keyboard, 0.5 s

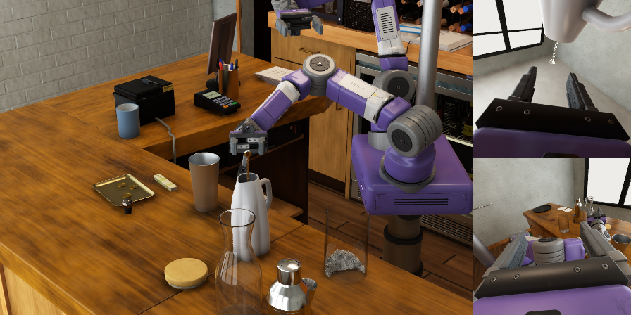R 178 575 2110, 18 7 -98, -98 -2 -18, 94. L 9 732 1628, -3 -25 -97, 100 0 -3, 54. Camera 983, -1 42 91, 100 2 0

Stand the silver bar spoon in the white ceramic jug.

L> d1 r35 w46 z3
